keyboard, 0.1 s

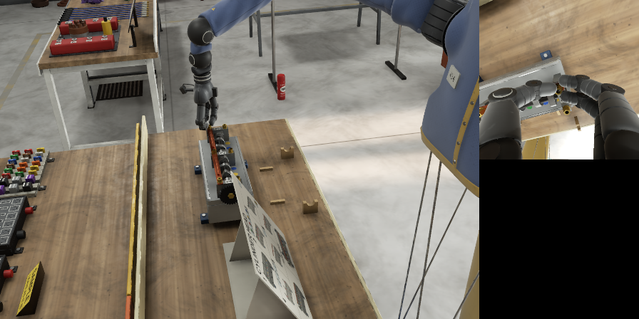R -168 905 1711, 0 100 0, 25 0 97, 4, tips 0 -15 159, 15 8 160, -15 14 160. Base. Camera 1081, -3 52 85, 100 5 0

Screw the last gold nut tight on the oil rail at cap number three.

> d1 w1 e11 x4
